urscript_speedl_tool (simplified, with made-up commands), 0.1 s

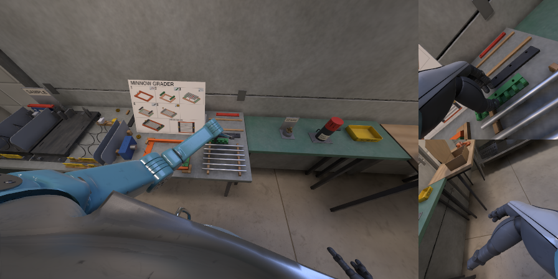R 437 588 -26, 6 49 87, 86 42 -29, 96, tips 15 -12 123, 21 106 124, 4 106 125. L 34 620 498, 0 100 3, -4 3 -100, 25, tips 15 -27 125, 23 -67 126, 7 -67 125. Base. Head 18 52. Camera 1511, 0 79 61, 100 0 0

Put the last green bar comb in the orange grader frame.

right: speedl(in_tool([0.000, 0.000, 0.000, 0.00, 0.00, 0.00]), a=5)
right: rq_move(0)
right: set_thumb([0.000, 0.000, 0.000])
right: set_index([0.000, 0.000, 0.000])
right: set_middle([0.000, 0.000, 0.000])
left: speedl(in_tool([0.003, -0.014, 0.020, 0.00, 0.00, 0.00]), a=5)
left: rq_move(213)
left: set_thumb([0.000, 0.059, 0.001])
left: set_index([0.001, -0.070, 0.001])
left: set_middle([0.000, -0.070, 0.001])
set_base([0.000, 0.000, 0.00])
set_head([0.00, 0.00])
